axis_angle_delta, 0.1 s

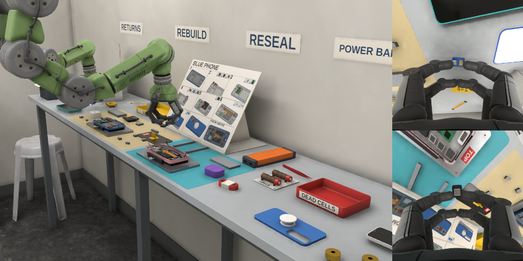R 496 -182 83, 11 9 -99, -64 77 0, 11, tips 18 -14 131, 18 13 131, -18 7 128, -18 -7 128. L 522 485 32, 14 -2 -99, 15 99 0, 16, tips 18 16 131, 18 -15 131, -18 -7 127, -18 7 127. Base. Camera -260 -1421 485, 56 78 -28, 81 -58 0

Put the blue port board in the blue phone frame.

right position: 0.0 0.0 0.0; gripper: 0.0; thumb: 0.0 0.4 -0.3; index: -0.1 -0.6 -0.3; middle: 0.0 0.0 -0.1; ring: 0.0 0.0 0.1
left position: 0.0 0.1 0.6; rotation: -0.48 0.86 -0.18 0.1; gripper: 0.1; thumb: 0.0 -0.5 -0.3; index: 0.0 0.6 -0.3; middle: 0.0 -0.2 0.2; ring: 0.0 0.2 0.2
base: 0.0 0.0 0.0
